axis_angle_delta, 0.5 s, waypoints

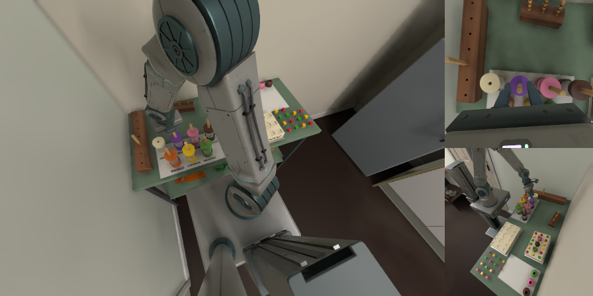R 452 205 167, 33 4 -94, 15 -99 1, 34. Base. Camera -15 128 734, 45 -17 -88, -35 -94 0

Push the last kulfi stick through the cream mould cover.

position: 2.0 6.5 5.8; rotation: -0.05 0.89 -0.46 8.4
base: 0.0 0.0 0.0
